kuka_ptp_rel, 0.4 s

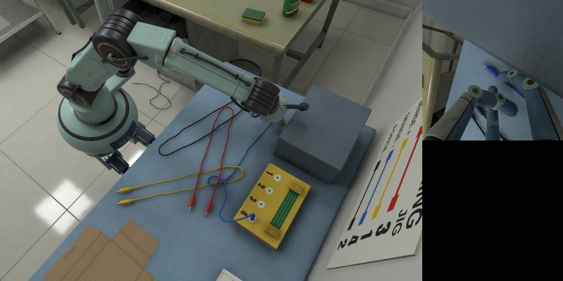R joints -17 28 72 32 58 97, 576 297 38, 5 54 -84, -10 -83 -54, 29, tips 0 28 102, 17 10 146, -17 10 147. Torso joints 55. Base. Camera 723 -209 744, -33 37 -87, 81 58 -6

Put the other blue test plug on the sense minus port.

PTP_REL {A1 -1.28, A2 1.88, A3 -0.58, A4 0.03, A5 -1.62, A6 0.22}
